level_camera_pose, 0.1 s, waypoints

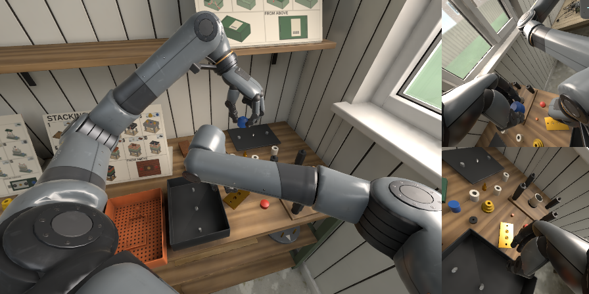R 3 498 354, -30 95 -9, 91 31 26, 28, tips 17 25 123, 25 69 125, 6 69 124, -13 40 67. L 62 278 421, 0 100 -1, -94 0 34, 21, tips 17 -26 123, 25 -63 124, 6 -63 124, -14 -43 57. Base. Head 30 42. Camera 618, 0 67 74, 100 0 0
R501625338470595491591531526028t500500500i500500500m500500500r500500500 L516569355500600499406500534021t500500500i500500500m500500500r500500500 B500500500 E500500

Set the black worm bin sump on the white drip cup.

R501626339472596493592529524027 L516569355500600499406500534006t503471489i499516494m500514494 B500500501 E497500
